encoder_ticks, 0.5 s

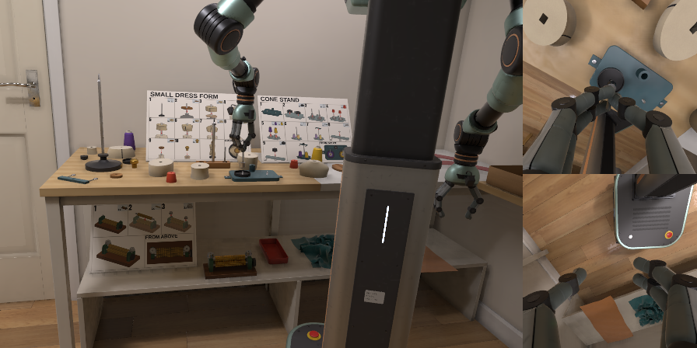R joints -43 2 98 2 -54 -90, 111 -245 767, 0 0 -100, 0 100 0, 59, tips 0 -39 145, 12 38 146, -12 38 146. L joints -28 40 102 36 -73 149, 269 425 875, -2 1 -100, 78 -63 -3, 0, tips 0 7 145, 12 -2 144, -12 -7 146. Torso joints 914. Base. Camera -1032 174 1151, 95 13 -27, 15 -99 6
1557,2066,3158,2065,1429,1026,59,0,-39,145,12,38,146,-12,38,146,1733,2502,3205,2458,1219,3748,0,0,7,145,12,-2,144,-12,-7,146,914,0,0,2048

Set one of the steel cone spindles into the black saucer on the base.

1557,2066,3158,2065,1429,1026,60,0,-39,145,12,38,146,-12,38,146,1756,2469,3190,2416,1185,3737,0,0,0,142,12,0,143,-12,3,141,914,0,0,2048
